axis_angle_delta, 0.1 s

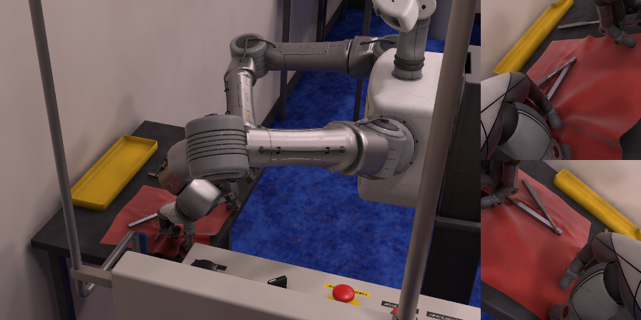R 470 69 4, 0 0 -100, 100 -10 0, 11, tips 17 31 122, 18 70 124, 7 47 80, -11 43 71. L 526 230 4, 1 0 -100, -81 59 -1, 11, tips 16 -31 122, 18 -70 124, 7 -47 80, -11 -43 71. Base. Camera 49 1444 1067, 22 -81 -54, -96 -26 1

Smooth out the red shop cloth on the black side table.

right position: 0.0 -0.1 -0.2; rotation: -0.46 0.87 -0.20 0.3; gripper: 1.1; thumb: -0.1 0.0 0.0; index: -0.1 0.0 0.1; middle: 0.0 0.1 -0.1; ring: 0.0 0.0 -0.1
left position: 0.1 0.4 -0.3; rotation: -0.01 0.01 -1.00 7.5; gripper: 1.2; thumb: 0.0 -0.1 0.0; index: -0.1 0.0 0.1; middle: 0.0 0.0 0.0; ring: 0.0 0.0 0.0
